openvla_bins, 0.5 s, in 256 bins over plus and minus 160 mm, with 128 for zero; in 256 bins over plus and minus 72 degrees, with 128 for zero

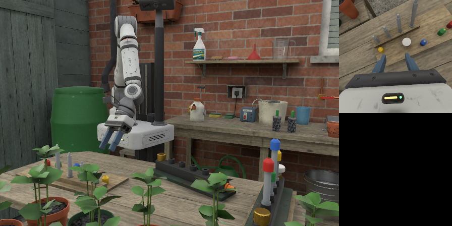R -221 120 981, -38 85 -36, -70 -1 71, 54. Camera 373, 1 -99 -15

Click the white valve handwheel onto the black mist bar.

75 143 124 121 108 143 124
